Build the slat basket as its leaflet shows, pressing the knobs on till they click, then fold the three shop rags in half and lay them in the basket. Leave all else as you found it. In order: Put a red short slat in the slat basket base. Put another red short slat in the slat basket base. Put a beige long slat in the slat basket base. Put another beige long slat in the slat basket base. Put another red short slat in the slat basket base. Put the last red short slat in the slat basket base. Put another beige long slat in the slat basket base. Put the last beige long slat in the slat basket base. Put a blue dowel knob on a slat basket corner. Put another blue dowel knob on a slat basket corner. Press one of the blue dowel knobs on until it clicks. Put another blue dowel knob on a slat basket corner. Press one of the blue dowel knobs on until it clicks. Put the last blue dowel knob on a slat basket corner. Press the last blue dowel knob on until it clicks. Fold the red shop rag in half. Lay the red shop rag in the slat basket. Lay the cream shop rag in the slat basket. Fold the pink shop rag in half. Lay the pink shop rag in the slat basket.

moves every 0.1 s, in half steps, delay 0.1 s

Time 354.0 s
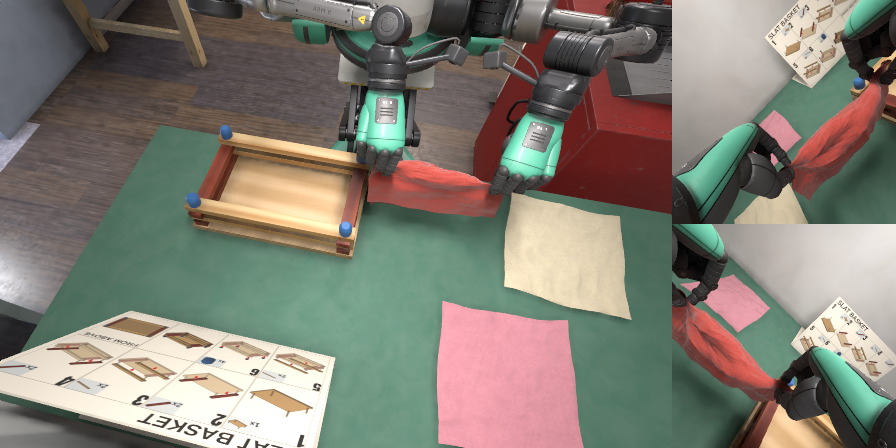C562 R529626349501600500495500400000t517542622i518556624m506545562r490542556l478542551e453584412 L575626336500600499540501592000t516463623i517448623m506455563r489457556l478458551e651601408

R432496511e447512536 L433496515
R429498512e446514540 L429496514500498500500
R427496513500498500500e447516542 L429496514
R429498514e451516544 L428496516499498502500
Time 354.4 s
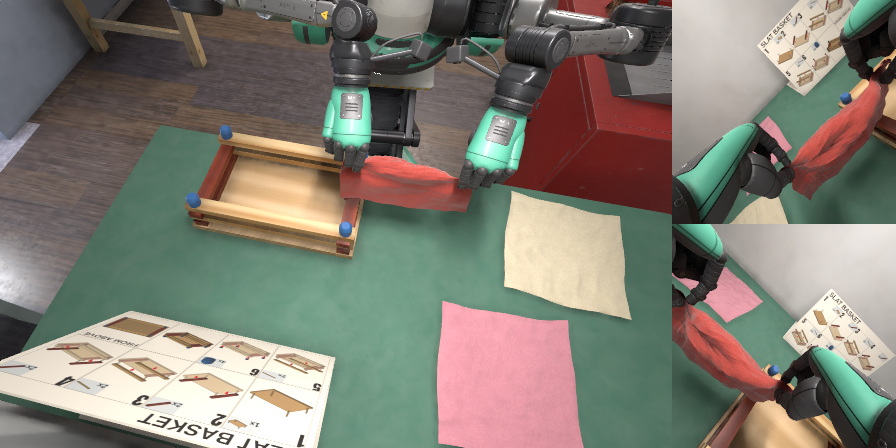C562 R515625351501600501495501400000t517542622i518556624m506545562r490542556l478542551e442587419 L561625339501600500539500592000t516463623i517448623m506455563r489457556l478458551e643598402

R429498514 L428498516
R429498512 L429500514
R428498511502498501500 L429500514e448482478
R429500514 L429500514500498500500e445478481
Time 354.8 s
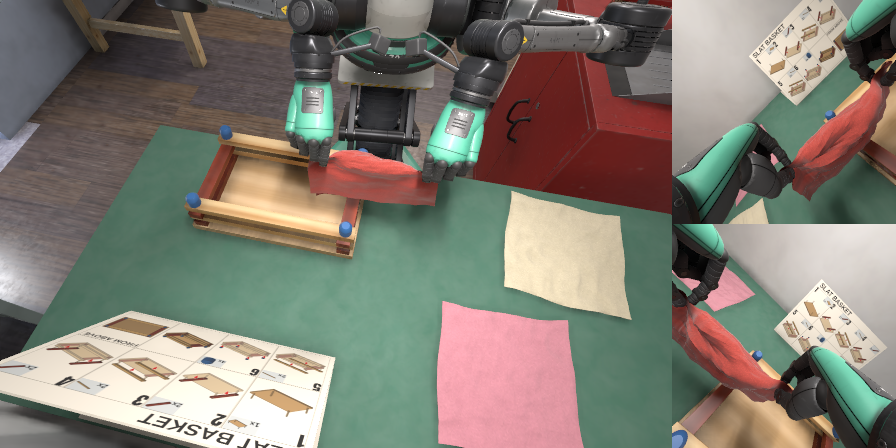C562 R500625353501600500496500400000t517542622i518556624m506545562r490542556l478542551e432591428 L546625342500600499538501593000t516463623i517448623m506455563r489457556l478458551e634594396

R428500516 L429498514
R428500516 L429500514
R429500514 L429500514
R429502514 L429502514
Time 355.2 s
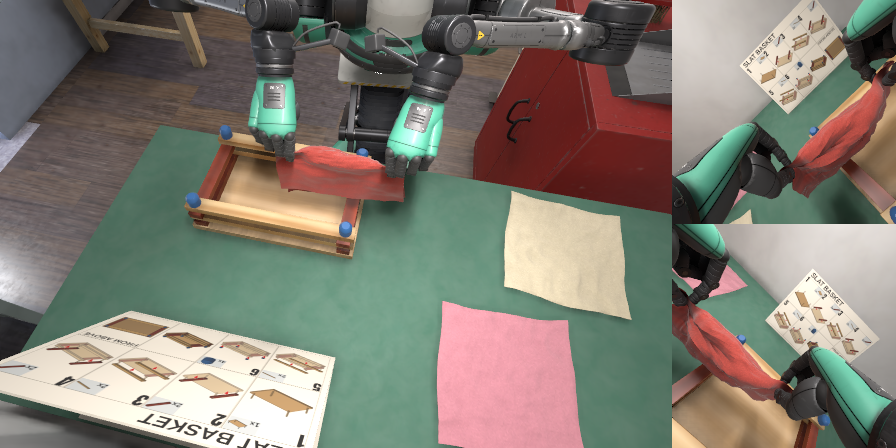C562 R484625356501600501497501400000t517542622i518556624m506545562r490542556l478542551e424597438 L531625345500600500537500593000t516463623i517448623m506455563r489457556l478458551e621591392

R431502512 L431502512
R433502513 L433502513e441488494
R438504510 L438502510
R443506508 L443504508
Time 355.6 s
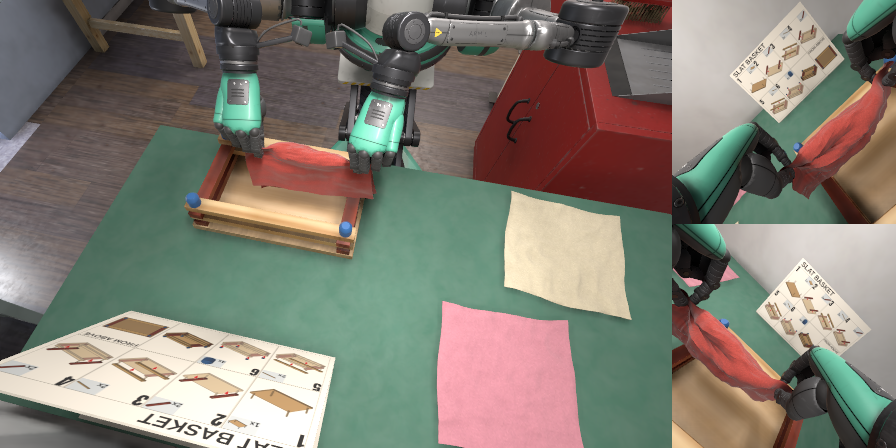C562 R470625358500600501497501400000t517542622i518556624m506545562r490542556l478542551e420603446 L516626347500600500537500593000t516463623i517448623m506455563r489457556l478458551e609589389

R450508506 L450506506
R457508504501500498500 L455510503
R464508502 L464510502
R470508501 L473508500
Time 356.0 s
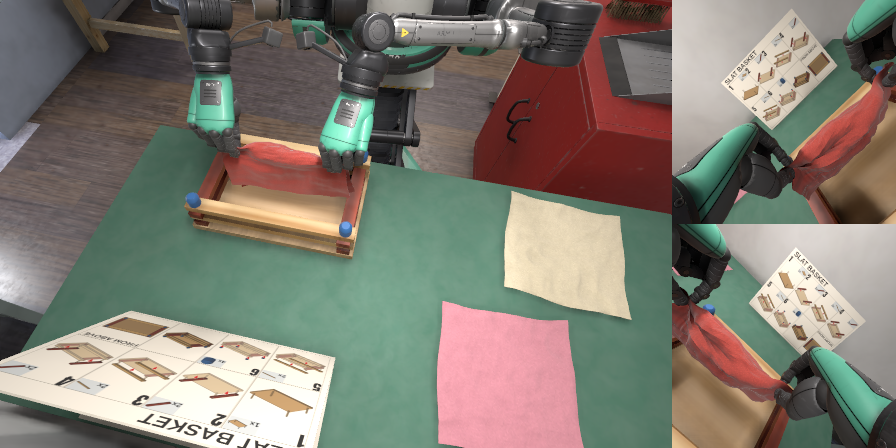C562 R459627359501600501497501400000t517542622i518556624m506545562r490542556l478542551e417607452 L505627348500600500537500593000t516463623i517448623m506455563r489457556l478458551e598589389

R481508500 L482506499
R485506500 L485506500
R490504499 L490504499
R494502500 L494502500
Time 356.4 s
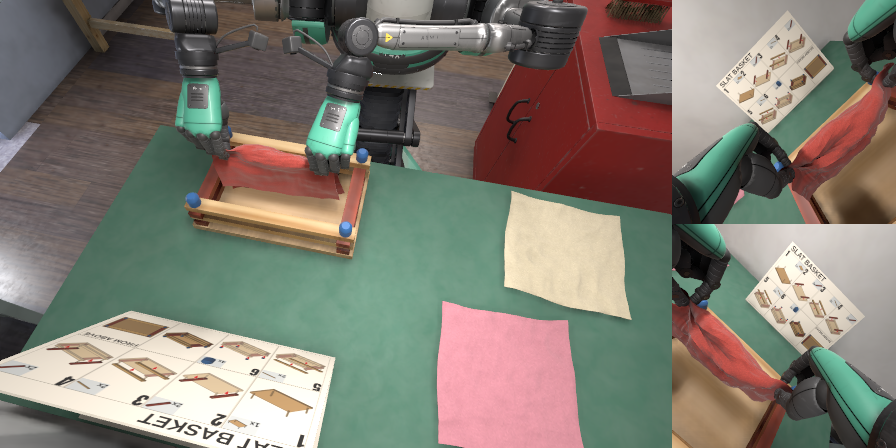C562 R454629359501600501497501400000t517542622i518556624m506545562r490542556l478542551e417609454 L500629348500600500537500593000t516463623i517448623m506455563r489457556l478458551e594590388

L498500501
hold
hold
hold
hold
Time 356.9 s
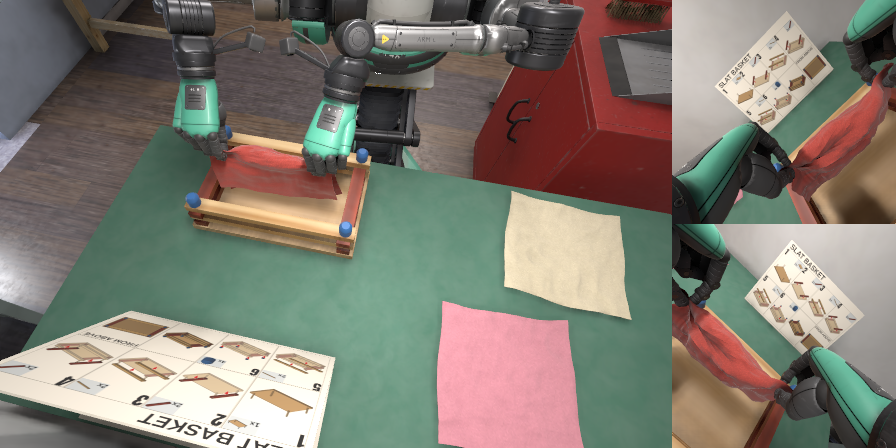C562 R453629359501600501497501400000t517542622i518556624m506545562r490542556l478542551e417609455 L499629348500600500537500593000t516463623i517448623m506455563r489457556l478458551e593590388

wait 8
R501502498 L501504498
R499506496 L499508498
R499514491 L498516493
R495520488 L499520491
R493526488 L499526489e499506498
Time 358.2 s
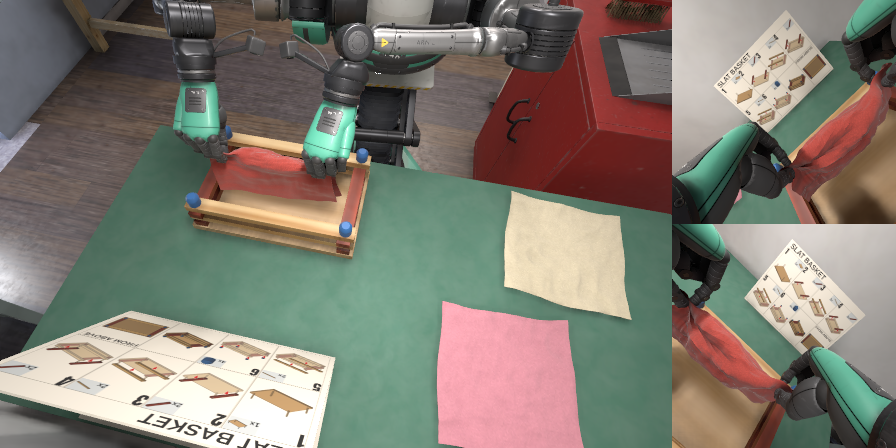C562 R453631358501600501497501400000t517542622i518556624m506545562r490542556l478542551e417609454 L499631347500600500537500593000t516463623i517448623m506455563r489457556l478458551e593591388

R494526486 L498526487
R495524484 L496524484
R495522482e504496495 L497520482
R494518479e503492490 L496518480
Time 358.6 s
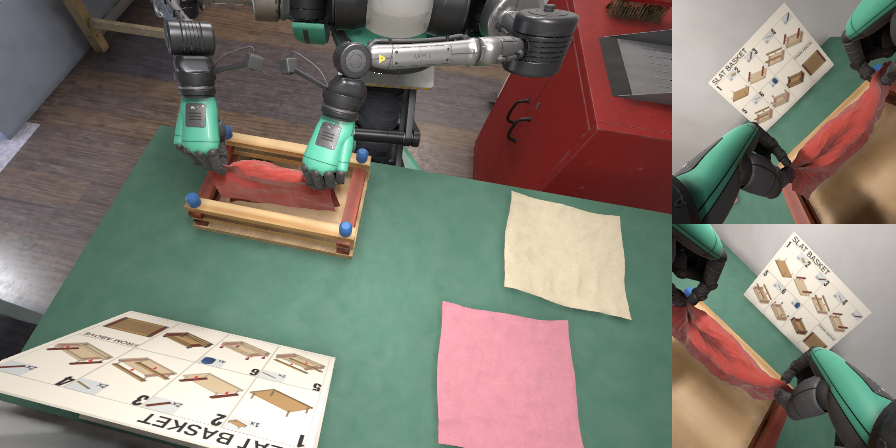C562 R452636355501600501497501400000t517542622i518556624m506545562r490542556l478542551e417610453 L499636345500600500537500593000t516463623i517448623m506455563r489457556l478458551e592593387

R494512477 L494514477
R494512477 L494512477
R494514479 L496512480
R496516484 L498516487
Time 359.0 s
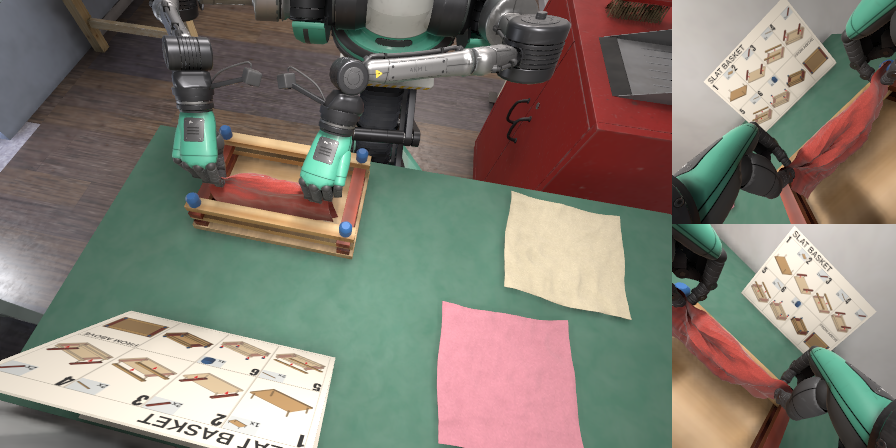C562 R451639350501600501497501400000t517542622i518556624m506545562r490542556l478542551e417608450 L498639340500600500537500593000t516463623i517448623m506455563r489457556l478458551e590595387

R499516491 L500516494
R501516502 L501516504
R503516511 L502516513
R505514518 L504514520
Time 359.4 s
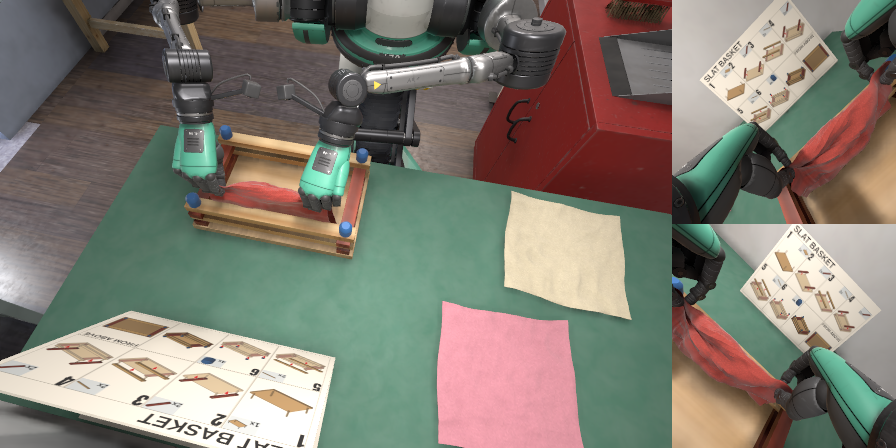C562 R450643348501600501497501400000t517542622i518556624m506545562r490542556l478542551e418609449 L497643338500600500537500593000t516463623i517448623m506455563r489457556l478458551e589597386

R506512523 L506510523
R507510525 L507510525
R506510527 L507510525
R504510526 L507512525e510492501
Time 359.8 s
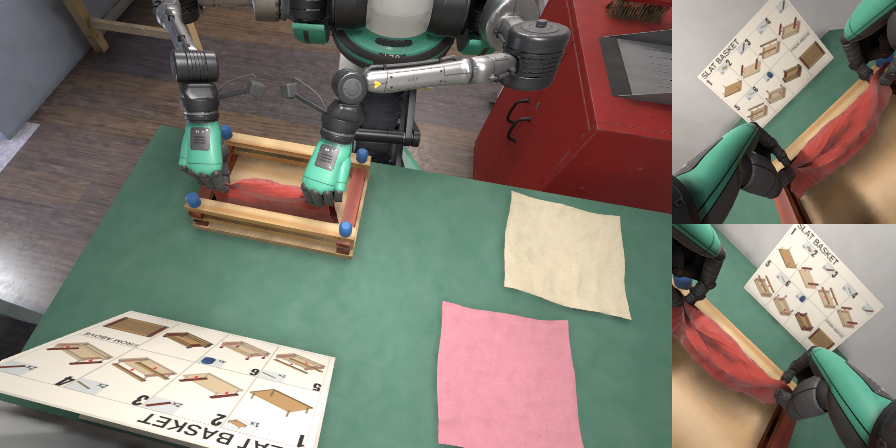C562 R451646352501600501497501400000t517542622i518556624m506545562r490542556l478542551e417611453 L498646343500600499537501593000t516463623i517448623m506455563r489457556l478458551e592598386

R505512525 L505514525
R506514523 L506514523
R506514523 L506514523
R506518523 L506518523
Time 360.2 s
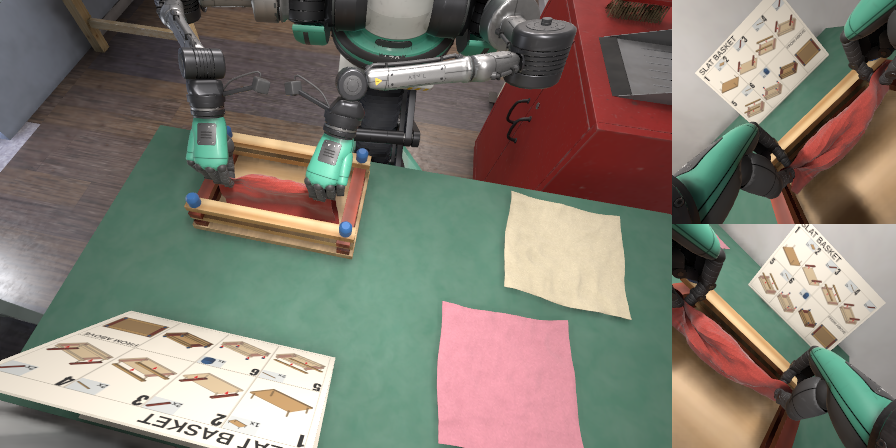C562 R452648357501600500497500400000t517542622i518556624m506545562r490542556l478542551e416614457 L499649348500600499537501593000t516463623i517448623m506455563r489457556l478458551e594597386

R506518523 L506518523
R506518523 L504518520
R504518520 L504516520
R505518518 L504516520
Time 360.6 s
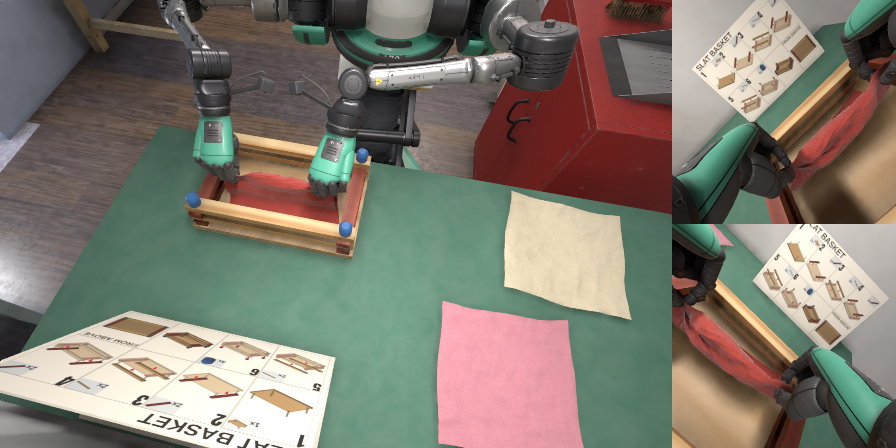C562 R453652362501600501497501400000t517542622i518556624m506545562r490542556l478542551e415616461 L500653352500600499537501593000t516463623i517448623m506455563r489457556l478458551e595598386

R505516518 L505516518
R505516518 L504518516
R504516516 L504518516
R504518516 L504518516
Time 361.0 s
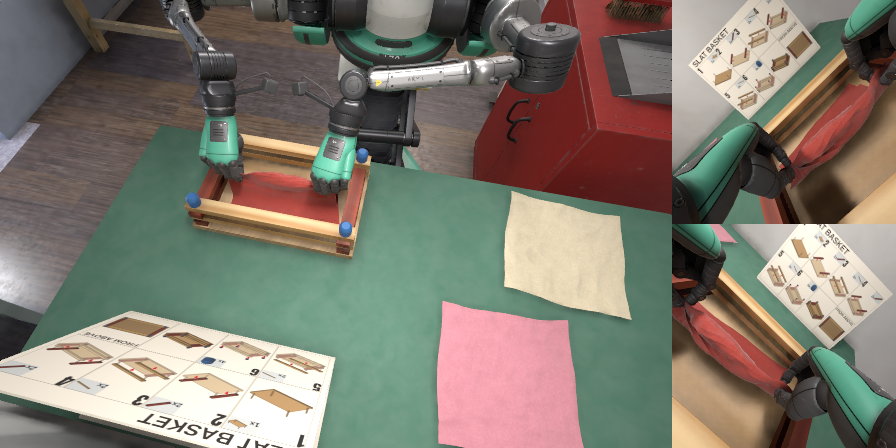C562 R454656365501600501497501400000t517542622i518556624m506545562r490542556l478542551e415618465 L501656356500600499537500593000t516463623i517448623m506455563r489457556l478458551e596599385

R504518516 L504518516
R504518516 L504518516
R504516516 L504516516
R504516516 L504514514e502498501
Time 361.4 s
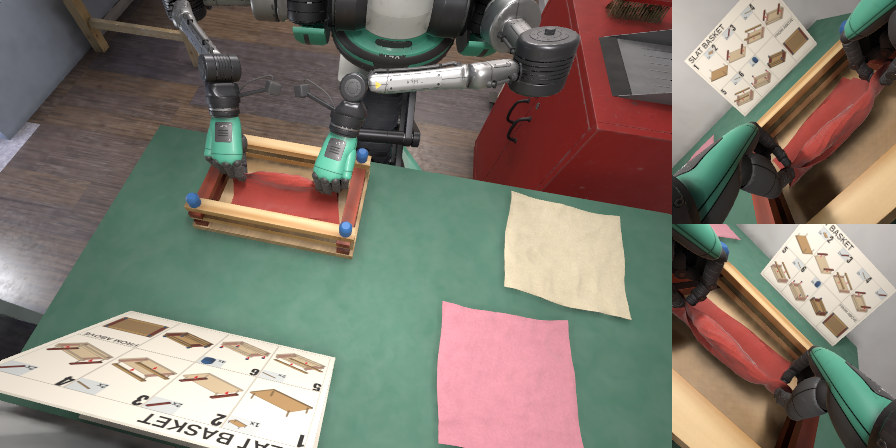C562 R455660368501600501497501400000t517542622i518556624m506545562r490542556l478542551e415619468 L502660359500600500537500593000t516463623i517448623m506455563r489457556l478458551e597600385

R502514513 L503514511
R501510509 L501510509
R503506505 L502508507
R501502502
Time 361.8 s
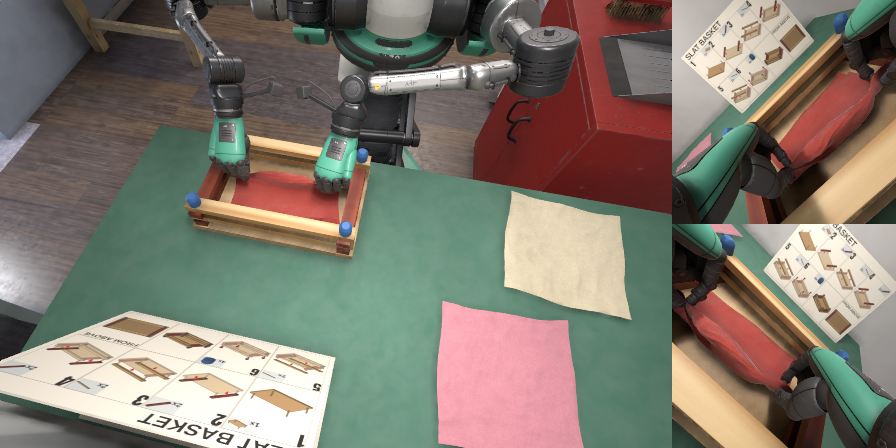C562 R455663371501600501497501400000t517542622i518556624m506545562r490542556l478542551e415620471 L502663362500600500537500593000t516463623i517448623m506455563r489457556l478458551e597600385

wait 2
Lt502476490i503521490
Lt502477491i503519491
R500500500 Lt502478491i503518491
Rt501515494i502482493m500500502r500500502l500499501 Lt501483493i502512494m500500502r500501502l500501501
Rt499501499i500495498m500499507r500497503l501498505 Lt500494498i500501499m500501507r500502506l501502505
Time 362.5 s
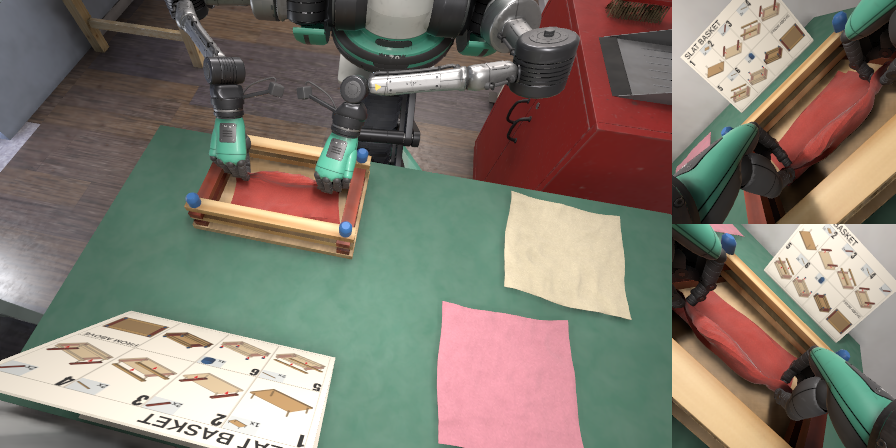C562 R455663371501600501497501400000t517542622i518556624m506545562r490542556l478542551e415620471 L502664362500600500537500593000t516463624i517449624m506455563r489457556l478458551e597600385

Rt499492502i499504501m500500507r500499505 Lt499503501i498491502r500502509l501502506
Rt498491502i498506501m500499509r500499504l501499506 Lt498505501i496490502m500501508
Rt499491502i498507501r500500503 Lt499506501i497490502m500500506r500500504
Rt500496501i499503501r500500502l500499502 Lt500503500i499496500m500501503r500500502l500500502
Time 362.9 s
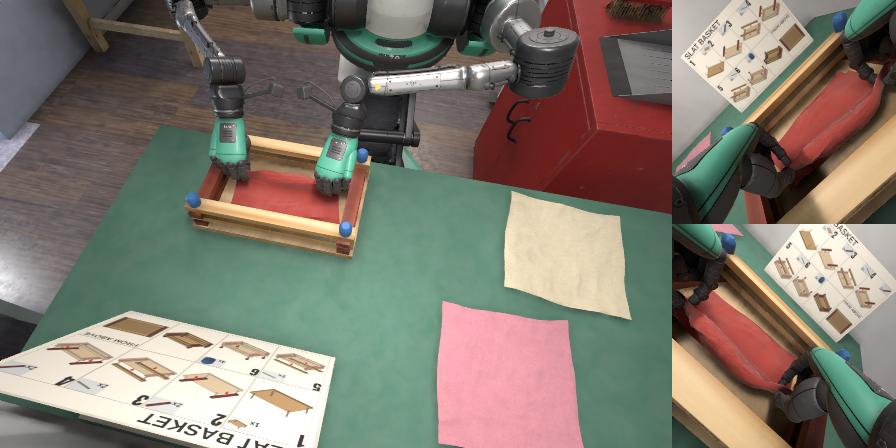C562 R455664371501600501497501400001t515536624i517559625m506544570r490541561l479539556e415620471 L502664362500600500537500593001t515465624i516442625m506457570r490460564l479460556e597600385

Rt500499500r500500502l500500502 Lt500501500m500500502
Rt500498500i499501500r500500502 Lt500502500i500499500l500500502
Rr500500502
R501498498r500500502
Ri500501500 Ll501501501
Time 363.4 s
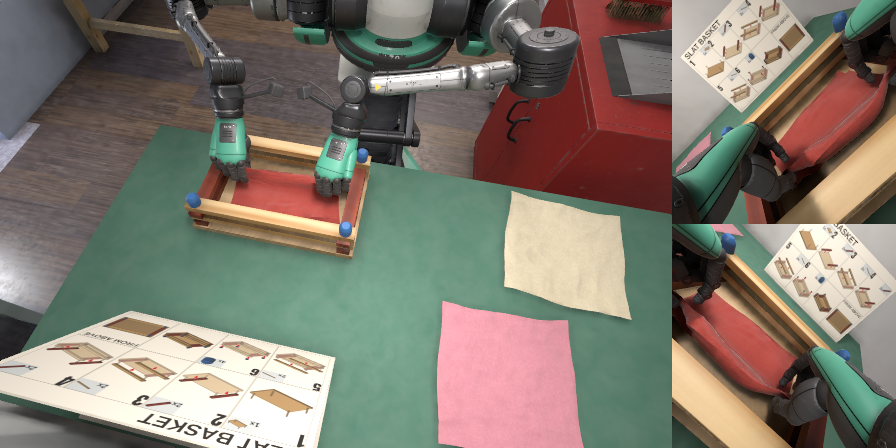C562 R455663371501600501497501400008t515530624i515563626m506543574r490541565l479539560e415620471 L502664362500600500537500593007t515469624i515437626m506457575r490460566l478460559e597600385

Rt500498500i500502500 Lt500502500i500498500
L501500498
Ri500502500 Lt500502500
hold
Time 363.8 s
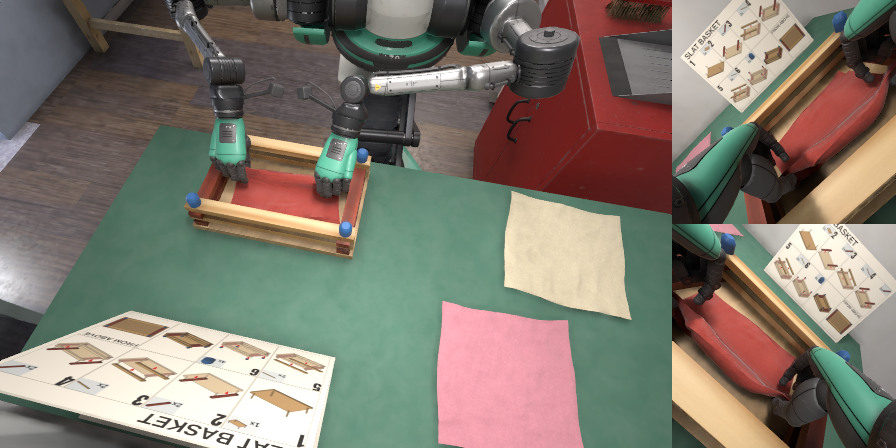C562 R455663371501600501497501400010t515528625i515564626m506543574r490541566l479539560e415620470 L502664362500600500537500593010t515471624i516436626m506457575r490460566l479461560e597601385

L500498500
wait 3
R499498502 L499496502
R501492502 L501492502
R501486504 L501488504
R501484504 L501484504
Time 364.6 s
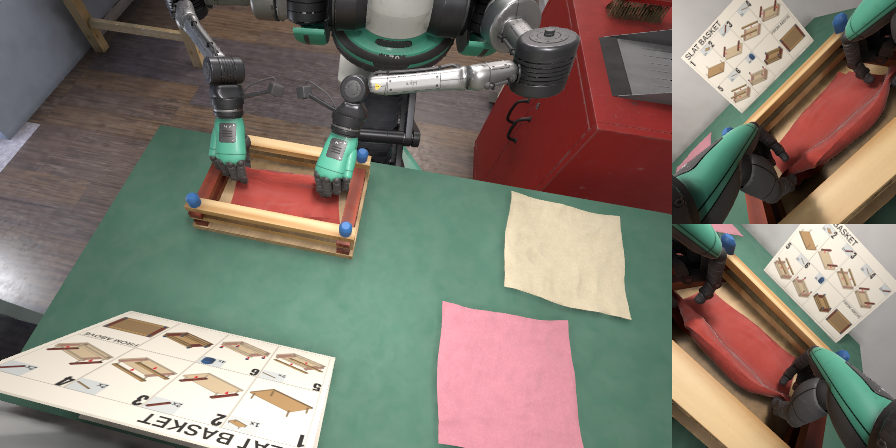C562 R455663371501600501497501400011t515528624i515565626m506543574r490541566l479539560e415620471 L502663362500600500537500593011t515472624i516435626m506457575r490460566l479461560e597600385

R501482504 L500482506
R503482505 L502482507
R503480505 L503482505
R501478504 L501478502
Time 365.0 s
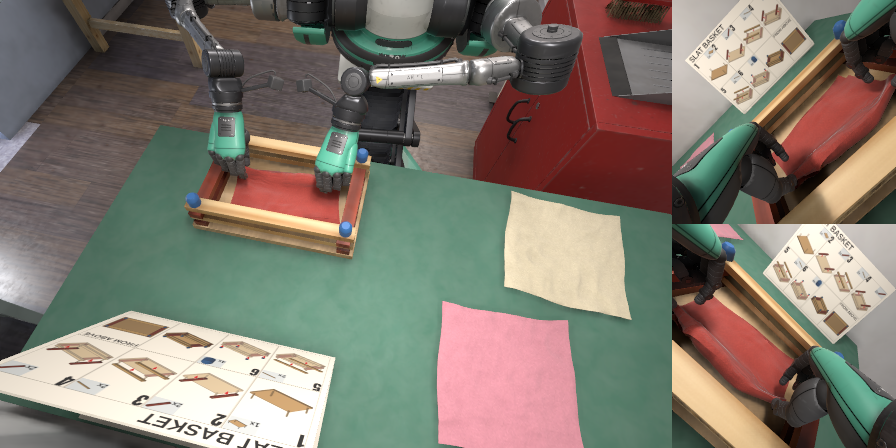C562 R455659372501600501497501400011t515528624i515565626m506543574r490541566l479539560e415620471 L503660363500600500537500593011t515472624i516435626m506457575r490460566l479461560e598599385

R500474500 L500474500
R499470498 L499468498
R499466496 L499466496e500480506
R500464494 L499464496
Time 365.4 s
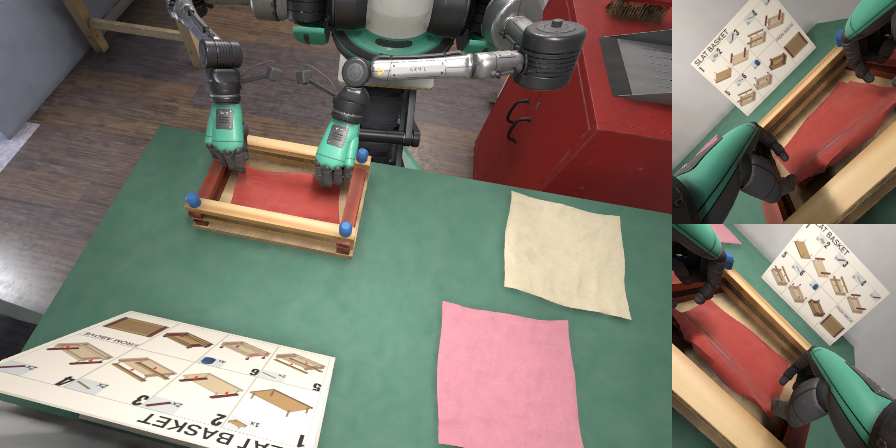C562 R455654372501600501497501400011t515528624i515565626m506543574r490541566l479539560e415619471 L503654363500600500537500593011t515472624i516435626m506457575r490460566l479461560e598597386

R500466494 L499466496
R499474496 L499474496
R499482498 L499484498
L500492500
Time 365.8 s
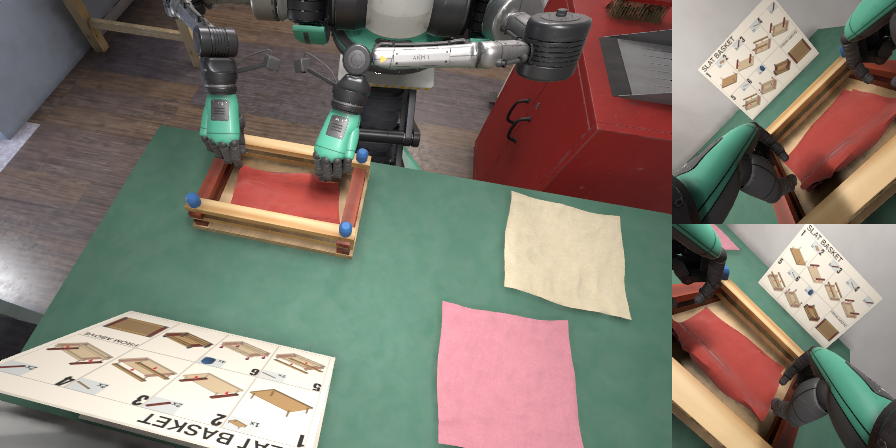C562 R455648371501600501497501400011t515528624i515565626m506543574r490541566l479539560e415618468 L502648362500600500537500593011t515472624i516435626m506457575r490460566l479461560e598594387

R500496500 L500496500
hold
hold
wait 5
L499504498498500499500t500501500i499498500
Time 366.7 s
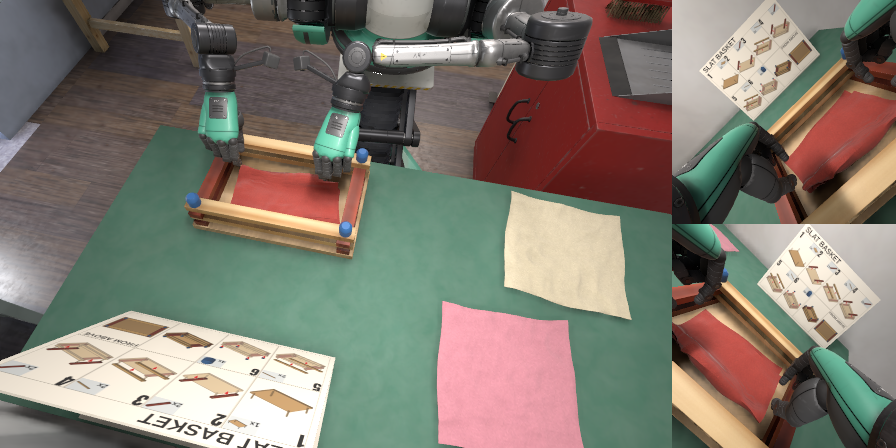C562 R455646371501600501497501400011t515528624i515565626m506543574r490541566l479539560e415617468 L502647362500600500537500593011t515472624i516435626m506457575r490460566l479461560e598594387

L498508493t500502500
L498516487498500501500t500506500i499494500
L498522480498500501500t500502500i500498500
L496526478496500501500t500506500i500494500
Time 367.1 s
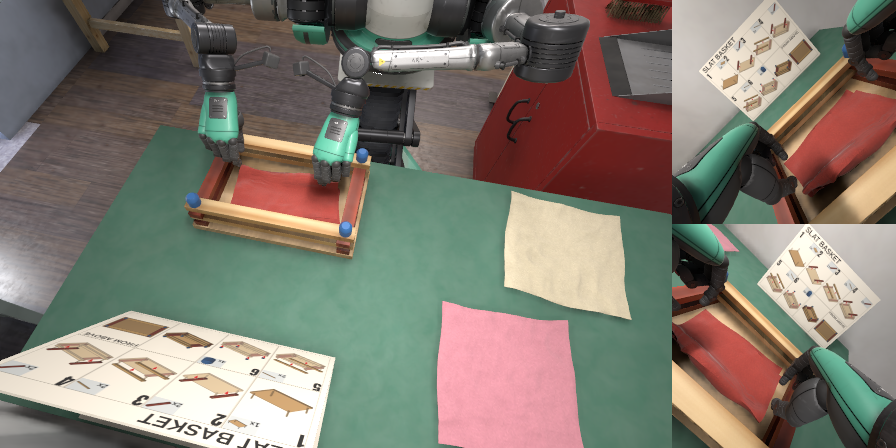C562 R455647371501600501497501400011t515528624i515565626m506543574r490541566l479539560e415617468 L502649360500600498537502593016t515475624i515432626m506457575r490460566l479461560e598595387

L496524478t500501500i500498500
L496526478496500501500t500506500i500493500
L496526478t500505500i500494500
L495526482498500501500
